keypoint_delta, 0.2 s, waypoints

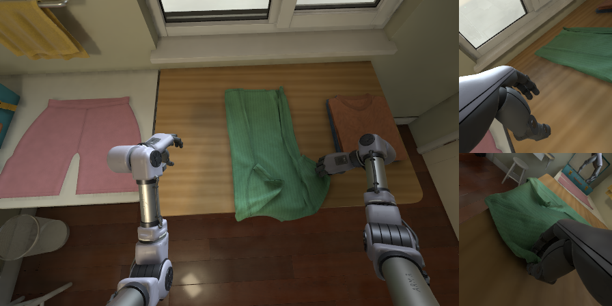R 408 832 229, 0 100 0, -100 0 -5, 12, tips 15 36 123, 22 61 124, 5 64 124, -12 61 122, -31 62 110. L -203 699 268, 16 99 -5, -26 0 -96, 59, tips 15 -10 124, 24 -84 126, 5 -84 125, -14 -84 122, -36 -84 110. Base. Camera 847, 0 93 36, 100 0 0

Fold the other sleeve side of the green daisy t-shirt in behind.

R500502499488500499513500501t502516494i499493497m500495499r500498500l500499500 L500500500498500495501500504t500500500i500500500m500500500r500500500l500500500 B500500500
